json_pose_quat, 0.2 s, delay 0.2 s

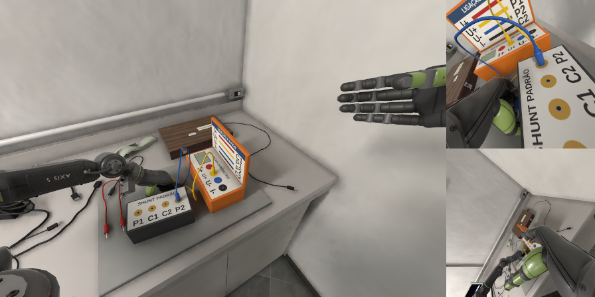R 383 -77 1358, -19 97 -14, 90 11 -42, 96, tips 15 -12 123, 21 106 124, 4 106 125, -13 107 122, -28 104 102. L 391 340 911, -10 -13 -99, -83 56 1, 23, tips 17 -21 107, 17 -74 107, 7 -44 74, -10 -40 66, -22 -39 59. Base. Camera 103 29 1440, 74 26 -63, 33 -94 0
{"right": {"position": [0.383, -0.077, 1.358], "rotation": [0.584, -0.594, -0.464, -0.300], "gripper": 0.096, "thumb": [0.015, -0.012, 0.123], "index": [0.021, 0.106, 0.124], "middle": [0.004, 0.106, 0.125], "ring": [-0.013, 0.107, 0.122], "little": [-0.028, 0.104, 0.102]}, "left": {"position": [0.391, 0.340, 0.911], "rotation": [0.076, 0.469, -0.879, 0.035], "gripper": 0.023, "thumb": [0.017, -0.021, 0.107], "index": [0.017, -0.074, 0.107], "middle": [0.007, -0.044, 0.074], "ring": [-0.010, -0.040, 0.066], "little": [-0.022, -0.039, 0.059]}, "base": [0.000, 0.000, 0.000]}

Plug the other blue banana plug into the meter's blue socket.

{"right": {"rotation": [0.584, -0.594, -0.464, -0.301]}, "left": {"position": [0.391, 0.341, 0.912], "rotation": [0.077, 0.468, -0.880, 0.034], "index": [0.017, -0.073, 0.108], "little": [-0.021, -0.039, 0.059]}}
